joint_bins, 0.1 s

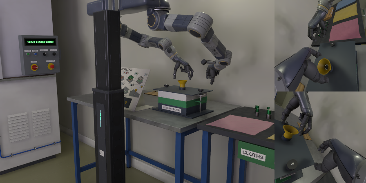R joints 96 79 -122 88 -20 43 72, 408 -339 1071, 28 32 -91, 60 68 42, 45, tips 14 16 124, 24 77 125, 6 76 125, -10 40 66, -22 39 60. L joints -7 71 -99 96 37 -64 66, 331 -186 1082, -2 0 -100, -65 76 1, 81, tips 15 2 125, 24 -94 128, 6 -95 125, -10 -40 66, -22 -39 59. Torso joints 791. Base. Camera -952 -1175 1270, 66 73 -17, 74 -67 -1

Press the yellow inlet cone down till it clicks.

128 128 128 128 128 128 128 121 128 128 128 128 128 128 128 128 128 128 128 128 128 128 128 128 127 128 128 127 128 128 217 128 128 128 128 129 128 128 128 128 128 128 128 128 128 128 128 128 128 128
